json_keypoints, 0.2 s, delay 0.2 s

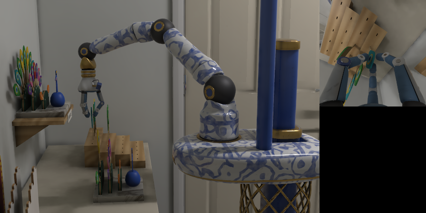R 538 -277 981, -1 11 -99, 100 1 -1, 21, tips 0 -19 146, 15 9 147, -15 9 146. Base. Camera 385 1615 1394, -7 -98 -20, -100 7 -1
{"arm": {"points": [539.4, -290.6, 1100.0, 518.0, -277.6, 980.9, 558.5, -277.2, 980.5], "thumb": [0.0, -19.0, 146.1], "index": [15.5, 8.5, 146.7], "middle": [-15.5, 9.4, 146.4]}, "base": [0.0, 0.0, 0.000]}

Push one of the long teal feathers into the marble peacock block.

{"arm": {"points": [538.2, -290.2, 1086.1, 523.4, -277.3, 966.9, 551.1, -277.1, 966.7], "thumb": [0.0, -12.8, 147.1], "index": [7.9, 4.6, 146.8], "middle": [-9.4, 5.8, 146.5]}, "base": [0.0, -0.1, 0.000]}
